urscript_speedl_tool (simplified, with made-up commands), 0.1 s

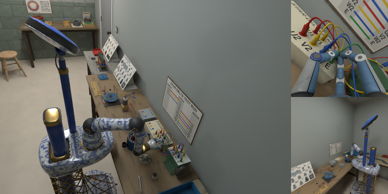R 277 1206 1054, 80 12 58, 60 -23 -77, 4, tips 0 -12 145, 6 7 144, -5 7 144. Base. Camera 1302, 7 59 80, 99 -11 0

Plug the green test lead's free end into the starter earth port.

speedl(in_tool([-0.013, -0.005, -0.015, 0.07, -0.29, 0.02]), a=5)
rq_move(215)
set_thumb([0.000, 0.000, 0.000])
set_index([0.000, 0.000, 0.000])
set_middle([0.010, -0.004, -0.009])
set_base([0.000, 0.000, 0.00])
